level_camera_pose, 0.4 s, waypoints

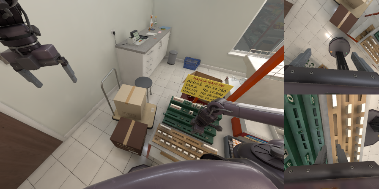R 357 665 258, 0 100 0, -46 0 -89, 26. L -322 232 275, 0 100 0, 97 0 24, 110. Base. Head -14 48. Camera 828, 0 74 67, 100 0 0
R589666314500600500454500411026 L420558319500600500597500524110 B500500500 E500500

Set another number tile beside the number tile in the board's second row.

R584682298500600500454500411026
